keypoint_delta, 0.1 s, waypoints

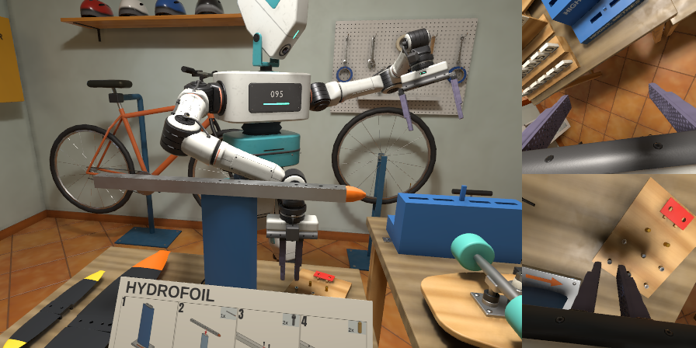R 81 493 751, 0 100 1, 100 0 -4, 26. L 543 108 1002, 22 94 -27, -81 33 48, 128. Base. Camera 588, 0 27 96, 100 -1 0

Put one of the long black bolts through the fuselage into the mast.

R500504499501500499501500500 L501499500498500502497503500 B500500500
